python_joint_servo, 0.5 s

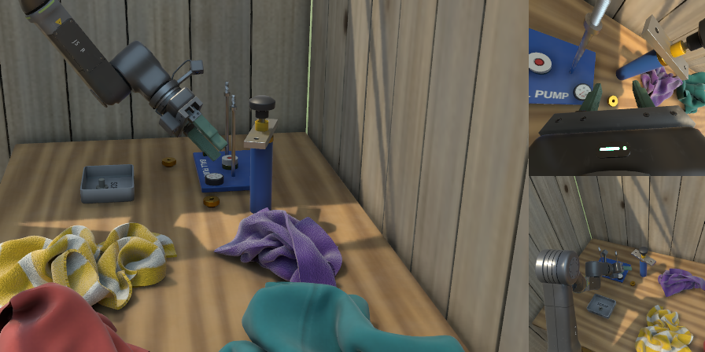R joints -15 45 100 -95 34 79, 676 48 99, 65 -40 -65, 11 -79 60, 56. Torso joints 411. Base. Camera 549 -1298 575, 15 92 -37, 99 -16 2
arm.servo_j([-0.270, 0.788, 1.739, -1.663, 0.594, 1.381])
arm.gripper.move(0.056)
torso.move(0.411)
base.move(0.000, 0.000, 0.000)

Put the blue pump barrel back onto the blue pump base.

arm.servo_j([-0.181, 0.812, 1.735, -1.934, 0.662, 2.289])
